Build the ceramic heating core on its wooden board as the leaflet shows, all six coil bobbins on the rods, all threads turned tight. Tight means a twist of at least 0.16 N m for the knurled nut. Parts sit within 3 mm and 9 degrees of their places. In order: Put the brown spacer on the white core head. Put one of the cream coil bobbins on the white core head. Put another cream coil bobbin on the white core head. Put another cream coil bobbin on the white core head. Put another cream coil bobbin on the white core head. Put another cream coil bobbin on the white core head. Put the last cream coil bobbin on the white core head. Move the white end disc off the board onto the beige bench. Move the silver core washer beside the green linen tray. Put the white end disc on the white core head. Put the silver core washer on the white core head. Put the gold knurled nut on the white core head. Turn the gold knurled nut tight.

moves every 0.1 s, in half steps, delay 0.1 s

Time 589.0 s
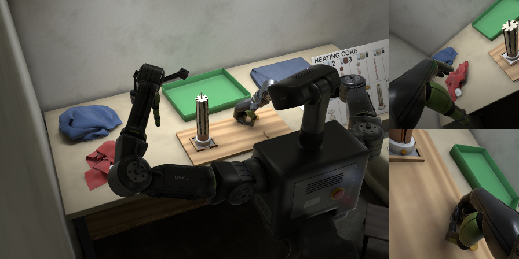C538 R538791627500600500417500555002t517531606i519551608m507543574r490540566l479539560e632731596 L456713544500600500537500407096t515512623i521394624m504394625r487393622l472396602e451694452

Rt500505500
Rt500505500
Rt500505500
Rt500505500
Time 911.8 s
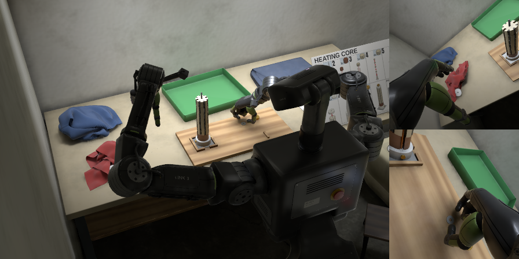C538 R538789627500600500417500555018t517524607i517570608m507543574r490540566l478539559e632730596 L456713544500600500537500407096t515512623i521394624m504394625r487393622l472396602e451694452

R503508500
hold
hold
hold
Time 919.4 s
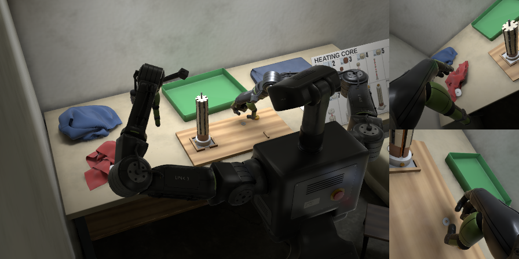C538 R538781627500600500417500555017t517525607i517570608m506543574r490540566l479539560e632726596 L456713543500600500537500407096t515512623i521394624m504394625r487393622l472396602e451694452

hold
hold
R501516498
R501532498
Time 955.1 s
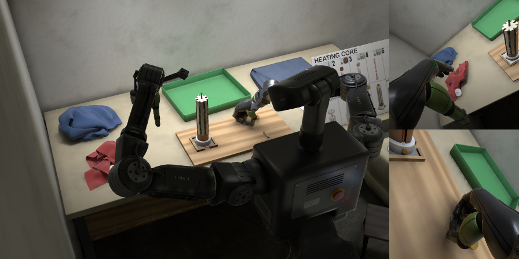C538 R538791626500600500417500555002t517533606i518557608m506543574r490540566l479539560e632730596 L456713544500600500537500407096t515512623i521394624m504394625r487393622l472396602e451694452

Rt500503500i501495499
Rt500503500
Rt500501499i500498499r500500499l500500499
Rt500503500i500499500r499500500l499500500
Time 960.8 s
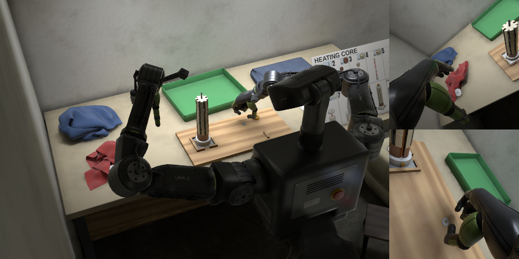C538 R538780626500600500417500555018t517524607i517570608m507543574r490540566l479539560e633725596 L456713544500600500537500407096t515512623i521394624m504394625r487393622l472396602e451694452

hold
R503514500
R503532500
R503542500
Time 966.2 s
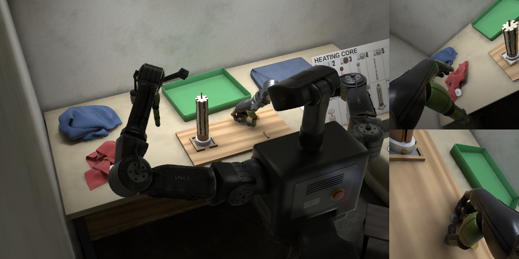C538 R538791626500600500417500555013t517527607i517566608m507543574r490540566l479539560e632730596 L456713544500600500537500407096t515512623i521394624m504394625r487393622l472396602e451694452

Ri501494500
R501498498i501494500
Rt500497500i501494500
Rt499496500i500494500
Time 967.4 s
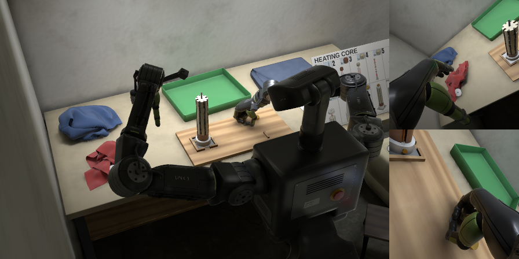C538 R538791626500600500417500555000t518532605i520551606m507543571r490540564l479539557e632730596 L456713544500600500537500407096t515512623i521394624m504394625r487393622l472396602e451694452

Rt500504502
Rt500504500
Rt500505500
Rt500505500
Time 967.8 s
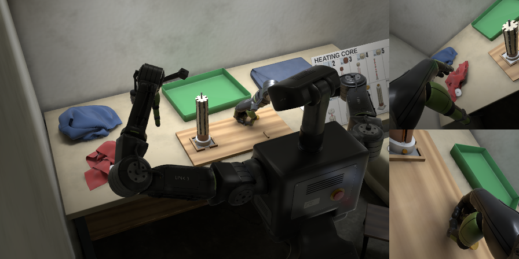C538 R538791626500600500417500555000t518536606i519551608m507543574r490540566l478539560e632730596 L456713544500600500537500407096t515512623i521394624m504394625r487393622l472396602e451694452

Rt500505500
Rt500505500
Rt500501499i500498499
Rt500502498i500496498m500500498r500501498l501500498
R503490500t500500499i500498499r500500498
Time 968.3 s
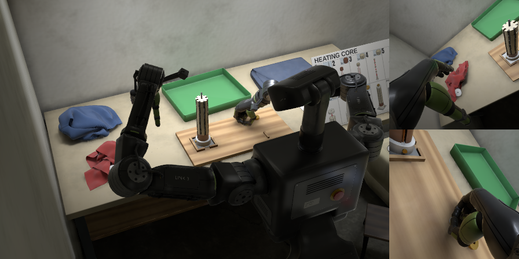C538 R538791626500600500417500555000t517540607i519552608m507543574r490540566l478539560e632730596 L456713544500600500537500407096t515512623i521394624m504394625r487393622l472396602e451694452

R503478500t500494500i499507500m499500499r500500499l500500499
R501468498t500488500i498516500m499500501r500500501l500500501
R502464497t499486501i498516500m500500502
R502462497t500489501i499513500
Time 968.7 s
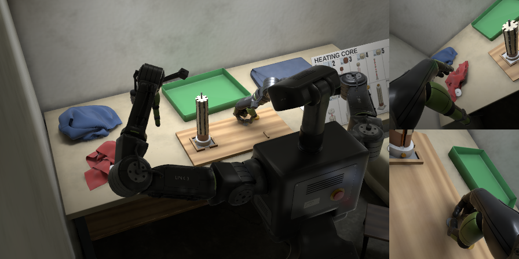C538 R538787626500600500417500555005t517532606i518561608m506543573r490540565l479539559e632728596 L456713544500600500537500407096t515512623i521394624m504394625r487393622l472396602e451694452

R503464500t500494501i499506500
R503474500t500497500
R503486500t500499499
hold
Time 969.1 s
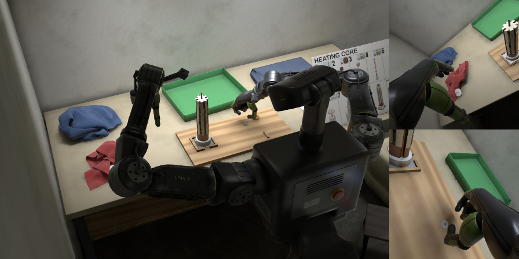C538 R538781627500600500417500555018t517524607i517570608m507543574r490540566l479539559e633725596 L456713544500600500537500407096t515512623i521394624m504394625r487393622l472396602e451694452

hold
R505514496
R508532496
R511540495
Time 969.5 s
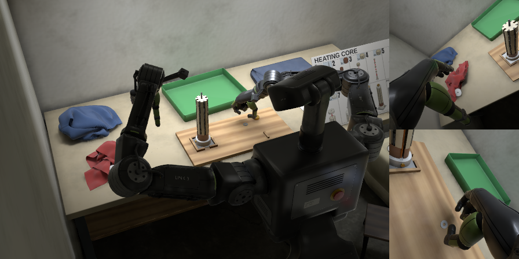C538 R538782626500600500417500555018t517524606i517570608m507543574r490540566l479539559e633726596 L456713544500600500537500407096t515512623i521394624m504394625r487393622l472396602e451694452

R508538496e503512500
R505530496
R504520498
hold
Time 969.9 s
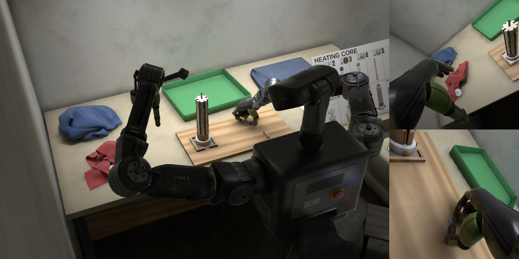C538 R540790626500600500417500555018t517524606i517570608m507543574r490540566l479539559e634730596 L456713544500600500537500407096t515512623i521394624m504394625r487393622l472396602e451694452

R503500500
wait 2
Rt501505500i501495500
hold
Rt500504500i500495500
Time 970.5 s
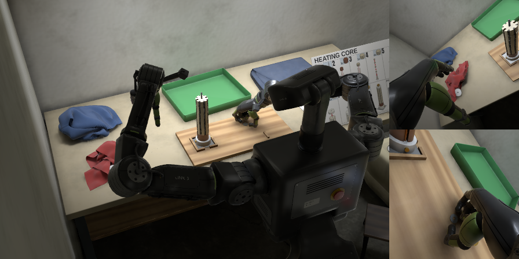C538 R540791626500600500417500555017t517524606i517569608m507543574r490540566l479539559e634730596 L456713544500600500537500407096t515512623i521394624m504394625r487393622l472396602e451694452

Rt500502500i501495500
Ri501495500
Rt500497500i501495500
Rt499496500i500495500
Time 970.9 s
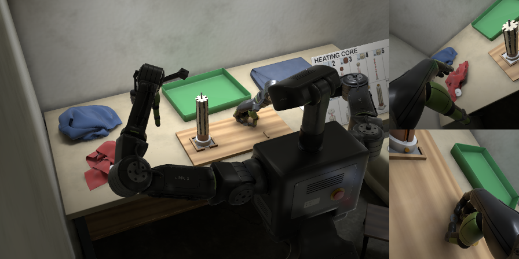C538 R540791626500600500417500555009t518529606i518563608m507543574r490540566l479539559e634730596 L456713544500600500537500407096t515512623i521394624m504394625r487393622l472396602e451694452

Ri500495500
Ri500495500
Ri501495500
Ri501495500
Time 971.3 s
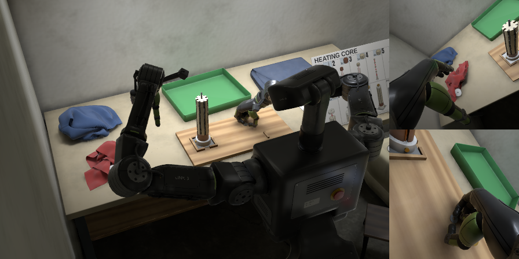C538 R540791626500600500417500555010t517525606i519556608m507543574r490540566l479539559e634730596 L456713544500600500537500407096t515512623i521394624m504394625r487393622l472396602e451694452

Rt500502500i500499499
Rt501505499i501497498m500500497r500500498l500500498
Rt501505500i500498500m499500500r499500500l500500501
Rt501505500r500500501l500500501
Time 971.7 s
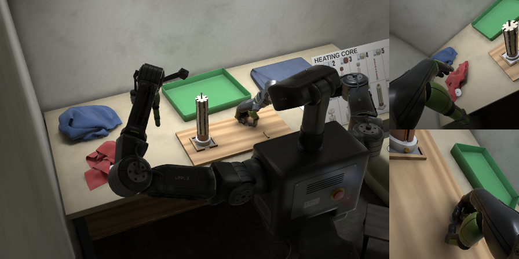C538 R540791626500600500417500555005t517528606i520552607m507543573r490540565l479539559e634730596 L456713544500600500537500407096t515512623i521394624m504394625r487393622l472396602e451694452

Rt500505501m500500502l500500501
Rt500505500
Rt500505500
Rt500505499
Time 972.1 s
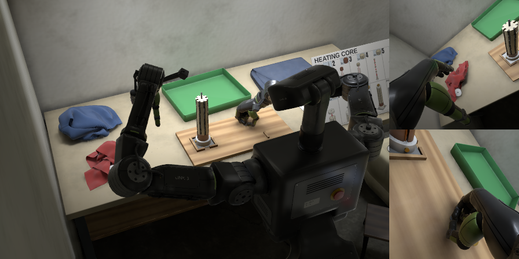C538 R540791626500600500417500555000t518533607i519551608m506543574r490540566l479539560e634730596 L456713544500600500537500407096t515512623i521394624m504394625r487393622l472396602e451694452

Rt500505500
Rt500505500
Rt500505500
Rt500500499i500499499
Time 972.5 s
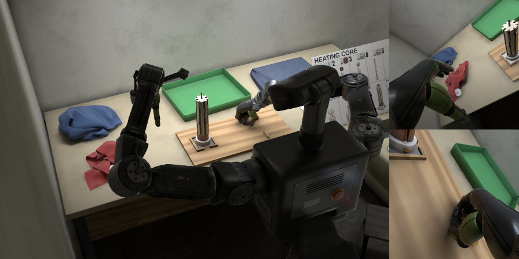C538 R540791626500600500417500555000t518539607i519551608m507543574r490540566l478539560e634730596 L456713544500600500537500407096t515512623i521394624m504394625r487393622l472396602e451694452

R501490498t500498499i500501499
R503478500t500492500i499508500
R503468500t499488501i498516500
R501464498t500487501i498517500
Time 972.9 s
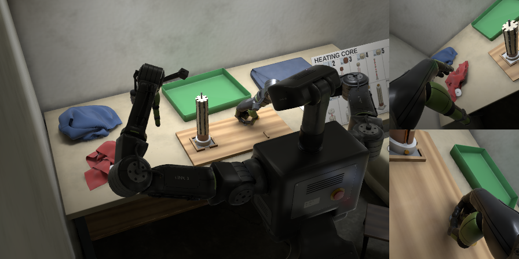C538 R540788626500600500417500555000t518535607i519556608m507543575r490540566l478539560e634728596 L456713544500600500537500407096t515512623i521394624m504394625r487393622l472396602e451694452

R502462497t500490501
R504464498t500495500
R503474500t500498499
R501486498
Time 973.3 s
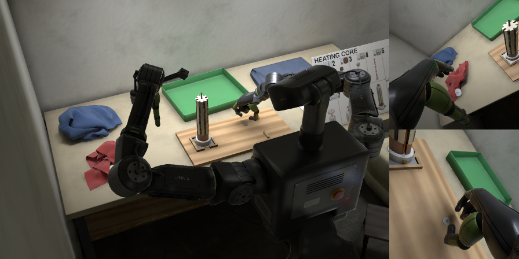C538 R540782626500600500417500555018t517524608i517570608m507543575r490540566l478539560e634726596 L456713544500600500537500407096t515512623i521394624m504394625r487393622l472396602e451694452

hold
hold
hold
R503516500
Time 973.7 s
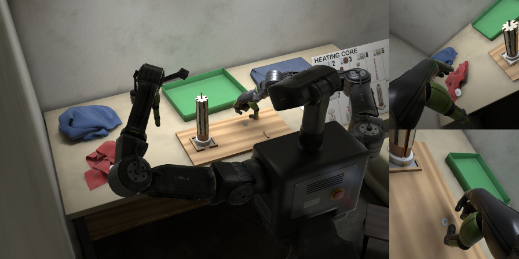C538 R540780626500600500417500555018t517524606i517570608m507543575r490540566l478539560e634725596 L456713544500600500537500407096t515512623i521394624m504394625r487393622l472396602e451694452

R503534500
R503542500
R503538500e496510502
R503528500e494508501
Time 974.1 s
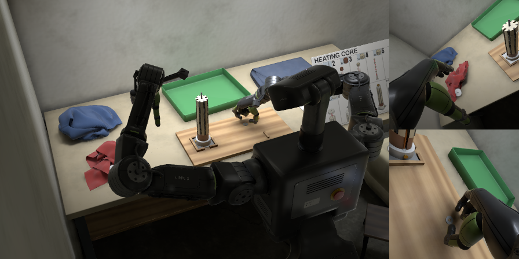C538 R540789626500600500417500555018t517524606i517570608m507543575r490540566l479539560e634729596 L456713544500600500537500407096t515512623i521394624m504394625r487393622l472396602e451694452

R501518498
R501510498
hold
hold
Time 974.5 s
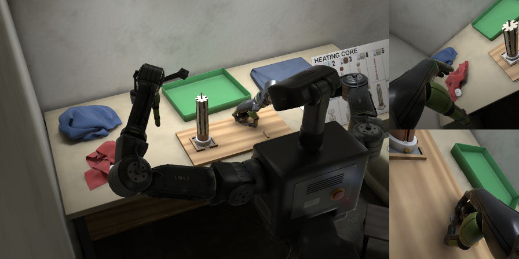C538 R540791626500600500417500555018t517524606i517570608m507543575r490540566l478539560e633730596 L456713544500600500537500407096t515512623i521394624m504394625r487393622l472396602e451694452

hold
Rt500505500i500495500
hold
Ri501495500
Ri501495500
Rt500501500i501495500
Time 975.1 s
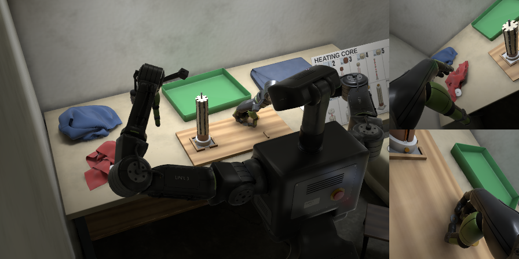C538 R540791626500600500417500555011t517528606i518565608m507543575r490540566l478539560e633730596 L456713544500600500537500407096t515512623i521394624m504394625r487393622l472396602e451694452

Rt500497500i501495500
Ri500495500
Ri500495500
Rt500498500i500495500
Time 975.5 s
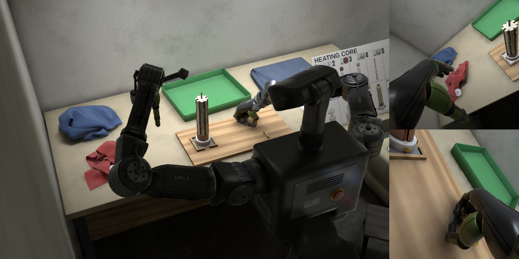C538 R540791626500600500417500555010t517527606i519560608m507543575r490540566l478539560e633730596 L456713544500600500537500407096t515512623i521394624m504394625r487393622l472396602e451694452

Ri501495500
Ri501495500
Rt500501500i500499500
Rt500504499i500498498m500500498r500500499l500500499
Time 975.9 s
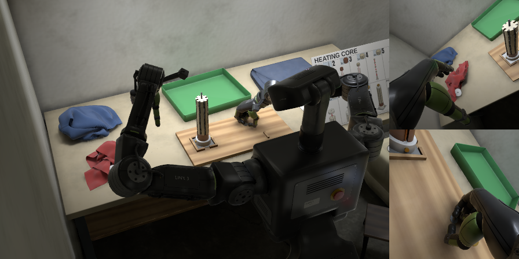C538 R540791626500600500417500555009t517525606i519554608m507543575r490540566l478539560e633730596 L456713544500600500537500407096t515512623i521394624m504394625r487393622l472396602e451694452

Rt500506499i500498498m500500497r500500497l501500497
Rm500500497
Ri500497499m500500497r500500497
Rt500504501i500499502m500500502r500500502l500500502
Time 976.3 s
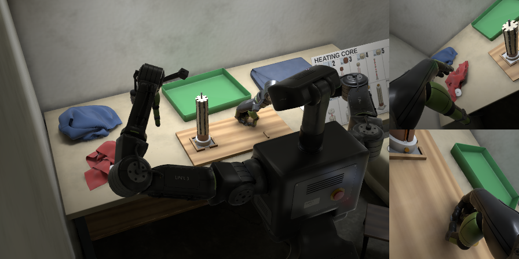C538 R540791626500600500417500555002t517530606i519552606m507543572r491540564l479539557e633730596 L456713544500600500537500407096t515512623i521394624m504394625r487393622l472396602e451694452

Rt500504501i500500502
Rt500504501
Rt500504500
Rt500505500
